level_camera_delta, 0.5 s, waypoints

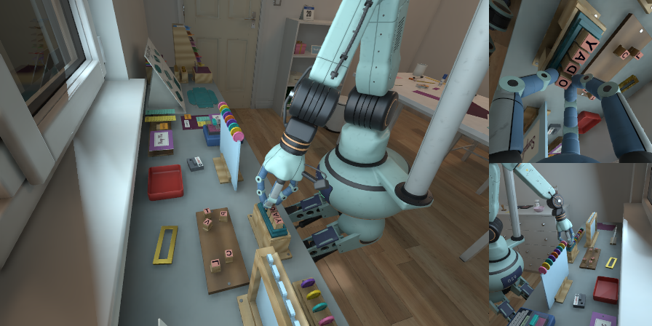R 90 403 400, -21 97 -8, -92 -23 -32, 14, tips 0 -27 147, 8 5 147, -8 5 147. Camera 515, 5 59 80, 100 -8 0

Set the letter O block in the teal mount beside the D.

R499508494505500484498t500502499i500499499m500499500
